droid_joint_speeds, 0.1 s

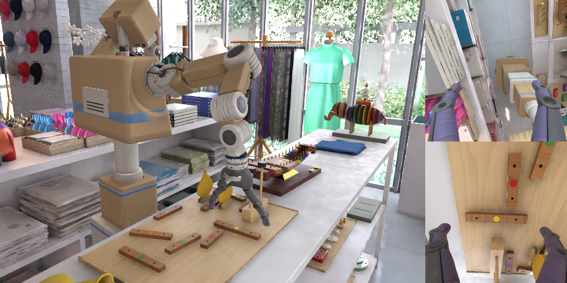R joints 149 71 67 91 60 15 1, -71 -663 59, 8 1 -100, -17 99 0, 126, tips 0 -88 138, 0 85 139. L joints 130 35 -104 117 -84 32 -100, 332 239 255, 0 0 -100, 0 -100 0, 126, tips 0 75 146, 0 -74 147. Torso joints 565. Base. Camera -756 -1220 498, 70 67 -25, 69 -72 1

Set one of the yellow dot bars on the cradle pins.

[0.00, 0.00, 0.00, 0.00, 0.00, 0.00, 0.00, 0.00, 0.000, 0.000, 0.000, 0.000, 0.000, 0.000, 0.00, 0.00, 0.00, 0.00, 0.00, 0.00, 0.00, 0.00, 0.000, 0.000, 0.000, 0.000, 0.000, 0.000, 0.000, 0.000, 0.000, 0.00]
